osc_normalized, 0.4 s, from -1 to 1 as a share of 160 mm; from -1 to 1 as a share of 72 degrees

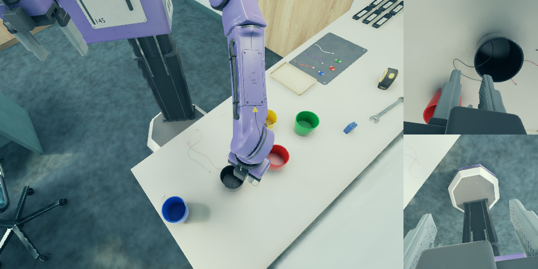R 411 -32 448, 0 0 -100, 0 -100 0, 94. L 626 388 126, 0 0 -100, -62 -78 0, 26. Camera 837 333 735, -50 -11 -86, 1 99 -13

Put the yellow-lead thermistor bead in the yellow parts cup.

[0.000, 0.000, 0.000, 0.000, 0.000, 0.000, -1.00, -0.133, -0.023, -0.002, -0.006, -0.004, 0.045, 0.45]
